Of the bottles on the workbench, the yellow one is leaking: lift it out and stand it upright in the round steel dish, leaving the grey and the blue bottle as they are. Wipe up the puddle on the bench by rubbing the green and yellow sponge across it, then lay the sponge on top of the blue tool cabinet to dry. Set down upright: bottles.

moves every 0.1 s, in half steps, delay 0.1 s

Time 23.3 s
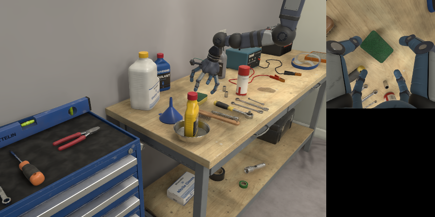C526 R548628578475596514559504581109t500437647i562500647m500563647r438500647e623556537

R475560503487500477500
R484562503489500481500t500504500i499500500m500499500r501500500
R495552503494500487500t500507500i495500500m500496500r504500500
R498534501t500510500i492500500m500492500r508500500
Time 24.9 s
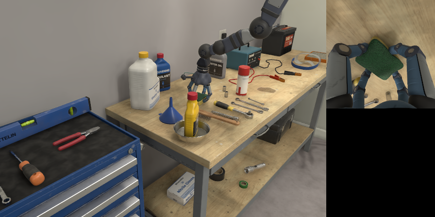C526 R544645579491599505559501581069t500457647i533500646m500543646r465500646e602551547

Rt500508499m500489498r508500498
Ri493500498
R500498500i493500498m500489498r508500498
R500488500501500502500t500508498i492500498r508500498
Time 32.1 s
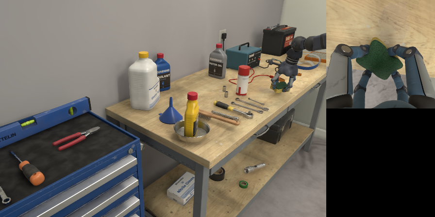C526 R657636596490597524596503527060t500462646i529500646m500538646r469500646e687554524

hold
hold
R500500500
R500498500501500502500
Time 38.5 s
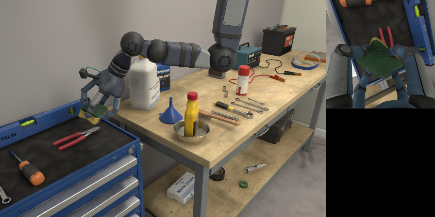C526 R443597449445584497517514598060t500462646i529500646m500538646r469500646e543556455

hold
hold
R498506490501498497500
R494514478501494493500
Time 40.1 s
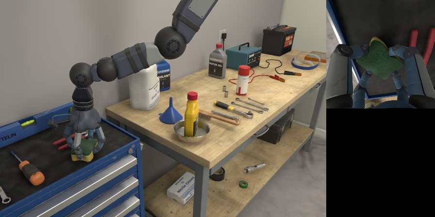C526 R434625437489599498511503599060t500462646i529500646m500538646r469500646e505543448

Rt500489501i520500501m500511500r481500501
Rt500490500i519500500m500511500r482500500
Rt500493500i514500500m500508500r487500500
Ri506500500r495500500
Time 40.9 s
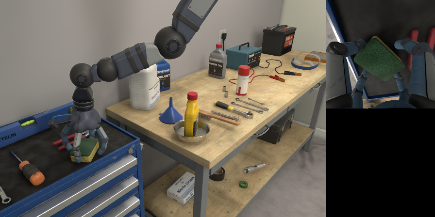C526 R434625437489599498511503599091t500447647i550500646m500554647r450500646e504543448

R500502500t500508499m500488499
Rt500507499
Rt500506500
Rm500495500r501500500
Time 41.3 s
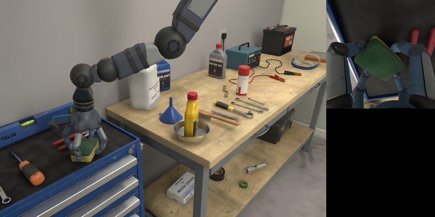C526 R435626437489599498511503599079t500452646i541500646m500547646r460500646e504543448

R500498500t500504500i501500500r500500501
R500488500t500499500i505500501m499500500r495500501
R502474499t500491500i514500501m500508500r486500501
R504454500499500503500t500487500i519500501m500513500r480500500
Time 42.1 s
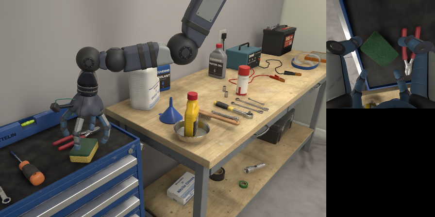C526 R438611437478597496510506599108t500438647i561500646m500561647r439500647e518550451

R534452506495500531500
R531458505495500531500
R527464505495500527500
R520474504498500519500
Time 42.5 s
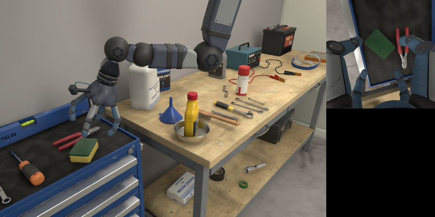C526 R443602438459591493508511599107t500438647i561500647m500562647r439500647e532554453

R512482503499500512500
R504490500499500507500
hold
hold
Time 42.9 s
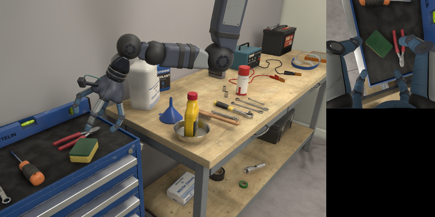C526 R445599439452587492507513599107t500438647i561500647m500562647r439500647e540556454

hold
hold
hold
hold
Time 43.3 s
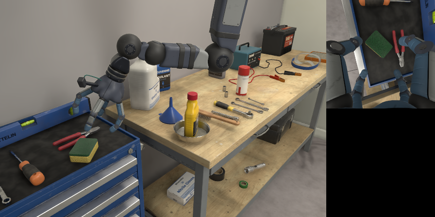C526 R445599439452587492507513599107t500438647i561500647m500562647r439500647e540556454

hold
hold
hold
hold
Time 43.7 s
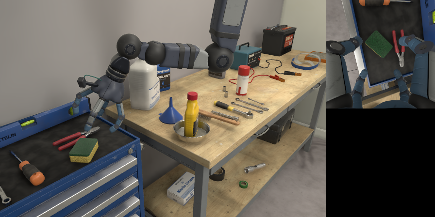C526 R445599439452588492507513599107t500438647i561500647m500562647r439500647e540556454

hold
hold
hold
hold
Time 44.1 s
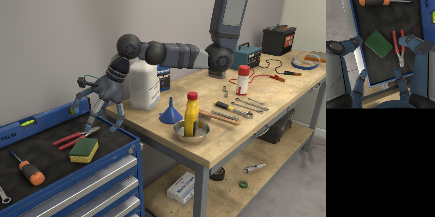C526 R445599439452588492507513599107t500438647i561500647m500562647r439500647e540556454

hold
hold
hold
hold
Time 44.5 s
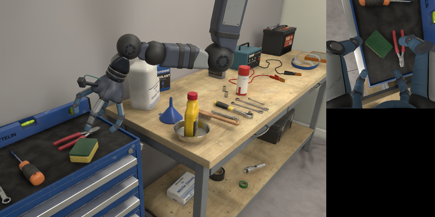C526 R445599439452588492507513599107t500438647i561500647m500562647r439500647e540556454

done
